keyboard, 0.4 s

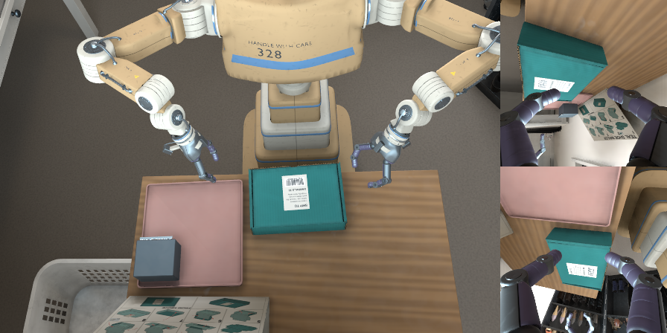R -242 1218 571, 34 92 -19, 4 19 98, 57, tips 0 -37 146, 0 37 146. L 175 1243 537, -49 80 -35, 48 -9 -87, 58, tips 0 38 137, 0 -37 137. Base. Camera 2155, -10 90 42, 99 11 0

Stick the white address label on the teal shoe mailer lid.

esc
